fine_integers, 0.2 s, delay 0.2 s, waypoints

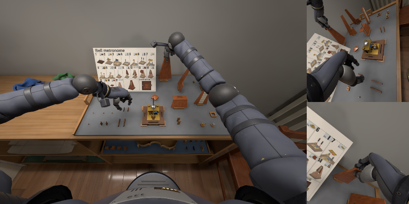R 793 -87 1052, 23 0 -97, 97 0 23, 0, tips 15 41 124, 25 54 125, 5 55 124, -10 41 56, -22 41 51. L 472 152 967, 0 0 -100, -65 76 0, 22, tips 15 -21 125, 15 -73 126, 6 -44 74, -10 -40 66, -22 -39 60. Base. Head 0 50. Camera 127 0 1411, 64 0 -77, 0 -100 0
79251,-8714,105233,20985,21037,2413,0,1501,4130,12393,2471,5427,12536,504,5474,12444,-1031,4147,5626,-2177,4149,5140,47236,15155,96677,10857,-29425,6,2194,1455,-2128,12463,1509,-7271,12567,624,-4374,7406,-1000,-4036,6603,-2157,-3857,5971,0,0,0,16,8733

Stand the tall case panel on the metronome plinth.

79251,-8660,112776,20981,21035,2428,0,2127,8223,9800,1788,3133,11338,501,3586,11283,-1016,4336,5560,-2135,4148,5120,47225,15145,96687,10953,-29387,0,2186,1476,-2207,12458,1487,-7238,12558,619,-4383,7393,-1009,-4072,6535,-2132,-3861,5976,-11,-2,-7,38,8723
